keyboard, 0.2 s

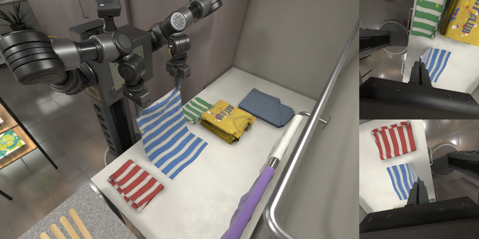R -148 554 575, 0 100 0, -77 0 64, 3. L 12 555 764, 0 100 0, 77 0 -64, 3. Base. Camera 1649, 3 72 70, 100 -4 0

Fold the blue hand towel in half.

R> a1 f13 x3 L> a1 f12 s1 z3
